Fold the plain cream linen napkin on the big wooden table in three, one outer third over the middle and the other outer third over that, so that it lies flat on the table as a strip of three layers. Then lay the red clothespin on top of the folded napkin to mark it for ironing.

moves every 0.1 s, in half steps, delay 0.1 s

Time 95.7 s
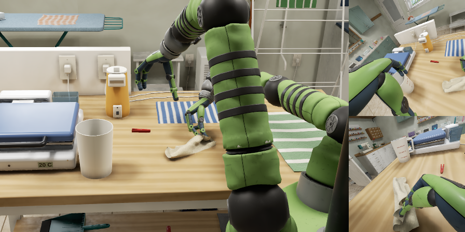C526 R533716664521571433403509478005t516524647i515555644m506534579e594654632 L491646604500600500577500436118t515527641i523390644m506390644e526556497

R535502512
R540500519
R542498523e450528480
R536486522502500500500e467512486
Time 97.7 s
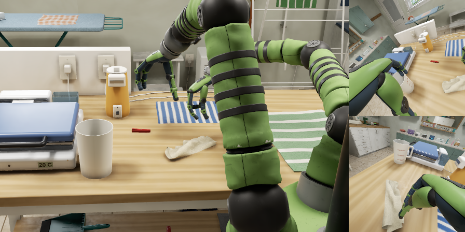C526 R531697669511595471402505481008t517524647i516561644m506534581e621623635 L491646604500600500577500436118t515527641i523390644m506390644e526556497

hold
R492500485504510498500t499496499i500501500
R483502472508518499500t499494499i500503500
R475506457512528497500m500500502
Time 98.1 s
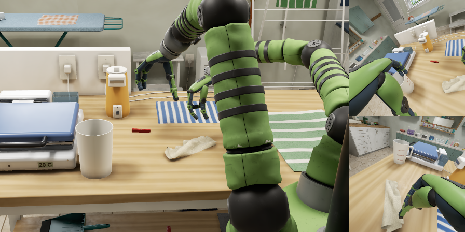C526 R529698668510596472401506486010t517523647i516562644m506534581e622621634 L491646604500600500577500436118t515527641i523390644m506390644e526556497

R472508450514534498500
R468510446516538498500t499496498
R466510444518538498500e497424477
R465510441518538498500e475414471
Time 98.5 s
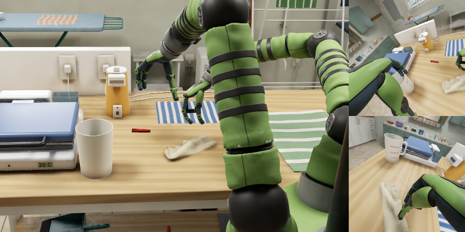C526 R524700661506597479400508506011t517522647i516564644m506534582e624609631 L491646604500600500577500436118t515527641i523390644m506390644e526556497

R465510441518536498500
R468510446516536500500
R470510450516534500500
R475508457512528499500
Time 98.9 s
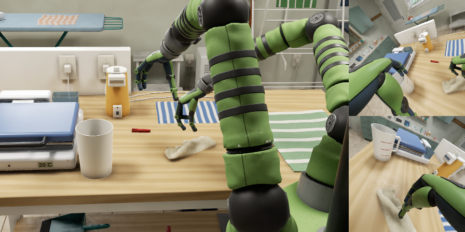C526 R518703651504599488404507529010t517524647i516564644m506534582e613591623 L491646604500600500577500436118t515527641i523390644m506390644e526556497

R478504463510522499500
R485504472508518499500
R487504474508516499500
R489502476506516499500
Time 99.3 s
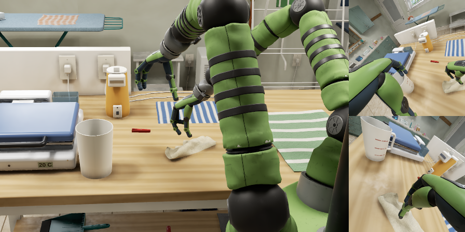C526 R514704646503600493409505542010t517524647i516564644m506534582e596579612 L491646604500600500577500436118t515527641i523390644m506390644e526556497

R487504474506516499500
R487502476508516499500
R490498483508512499500e414478427
Re451488456
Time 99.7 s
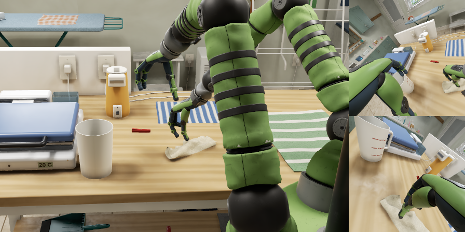C526 R511705641502600497414503551010t517524647i516564644m506534582e579572598 L491646604500600500577500436118t515527641i523390644m506390644e526556497

hold
hold
hold
R500500498500488500500t499495498i500499500
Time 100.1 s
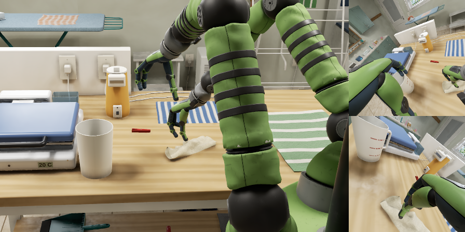C526 R512705642502600498415503552010t517524647i516564644m506534582e577572596 L491646604500600500577500436118t515527641i523390644m506390644e526556497

R502502498500478500500t499490498i500504500
R504504500500472500500t499484498i500510500
R504504500500472500500t499478497i500515500
R502502500500474502500t499481497i500513500
